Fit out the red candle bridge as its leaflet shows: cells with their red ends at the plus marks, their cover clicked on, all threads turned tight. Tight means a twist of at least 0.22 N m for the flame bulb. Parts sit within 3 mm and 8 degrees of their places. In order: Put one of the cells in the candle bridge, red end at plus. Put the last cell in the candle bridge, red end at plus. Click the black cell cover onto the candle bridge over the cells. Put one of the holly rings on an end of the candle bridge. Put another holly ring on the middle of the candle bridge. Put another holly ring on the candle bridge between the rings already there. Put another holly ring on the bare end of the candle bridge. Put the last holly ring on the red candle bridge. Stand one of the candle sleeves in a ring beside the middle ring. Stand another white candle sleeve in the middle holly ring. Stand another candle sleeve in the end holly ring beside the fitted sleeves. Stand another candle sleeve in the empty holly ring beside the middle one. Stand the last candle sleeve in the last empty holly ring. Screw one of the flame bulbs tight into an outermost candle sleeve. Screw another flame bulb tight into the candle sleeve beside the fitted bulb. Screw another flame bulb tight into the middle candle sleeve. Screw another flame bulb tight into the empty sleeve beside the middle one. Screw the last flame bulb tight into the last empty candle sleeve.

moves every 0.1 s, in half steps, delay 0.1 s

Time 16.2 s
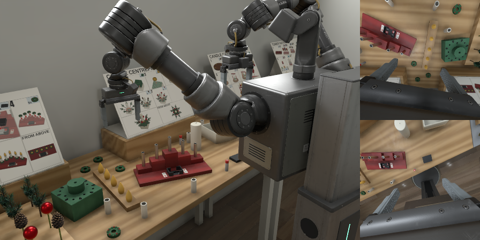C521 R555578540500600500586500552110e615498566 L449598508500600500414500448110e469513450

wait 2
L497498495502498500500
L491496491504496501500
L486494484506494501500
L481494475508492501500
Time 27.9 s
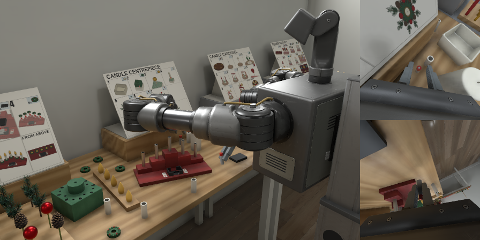C521 R540648530447572455540475412013e617585605 L500645594523571567595500467034e467584489

R456494494467562473500
R454494494465564475500
R456494494465564475500
R457492492465564477500
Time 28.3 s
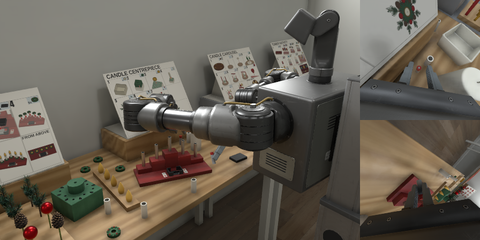C521 R531647528443573462494450413013e610586602 L500645594523571567595500467034e467584489

R457492492465564477500
R457494492465562479500e459498476
R454492494462564481500e461500476
R456494494462564482500e463506475
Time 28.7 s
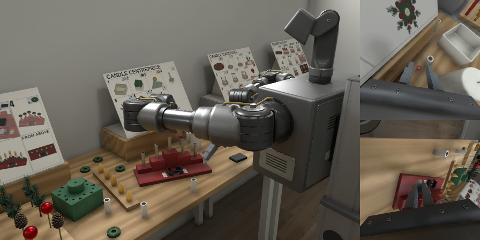C521 R522645527439573470452435440013e601586597 L500645594523571567595500467034e467583489

R457494492460564484500e463508473
R457492492460562486500
R456492494459562488500
R456492494459562488500
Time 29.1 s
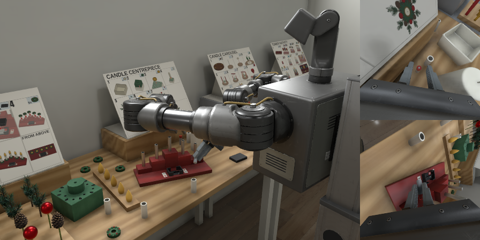C521 R513644526435572477429431486013e594588592 L500645594523571567595500467034e467584489

R457492492457564490500
R457492492457564492500
R456492494456562494500
R456492494456562494500
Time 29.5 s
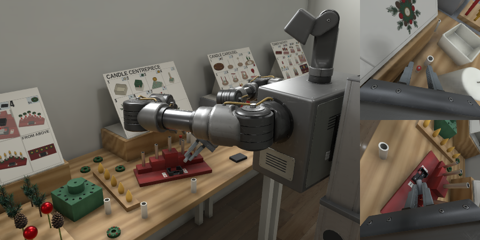C521 R505643524431571484429440537013e588593585 L500645594523571567595500467034e467584489

R457494492454560496500
R457498492454560497500e475528464
R458500494456558500500e478528467
R470504496467544501500
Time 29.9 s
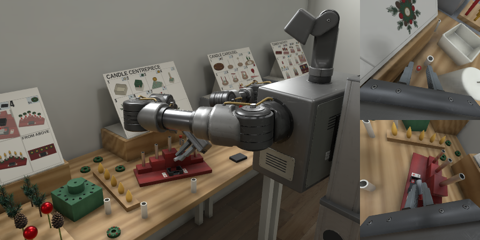C521 R497642523429569491449458575013e584597580 L500645594523571567595500467034e467584489

R482508495480526501500
R492514499490512501500
R498514498
R500510500
